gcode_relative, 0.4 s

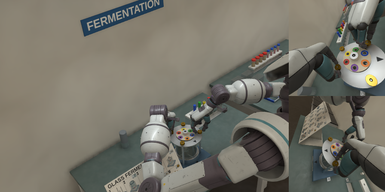R 560 -40 213, 2 0 -100, 56 83 1, 12, tips 19 36 152, 25 83 154, 9 55 80. L 675 82 210, 0 0 -100, -58 82 0, 13, tips 20 -35 152, 23 -83 155, 9 -54 86. Base. Camera -386 929 1378, 70 -46 -55, -61 -78 -12

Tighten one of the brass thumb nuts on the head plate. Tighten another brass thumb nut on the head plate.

T1 G91 G1 X0.9 Y0.0 Z-1.7 A0.2 B0.1 C36.2 S15.2
T1 M100 (thumb) 1.9 -2.7 0.9
T1 M100 (index) -1.0 -0.1 0.0
T1 M100 (middle) 0.0 -0.4 10.2
T2 G91 G1 X-0.6 Y0.9 Z1.9 A0.3 B-0.3 C35.9 S13.5
T2 M100 (thumb) -0.4 0.9 0.0
T2 M100 (middle) 0.1 0.1 2.9
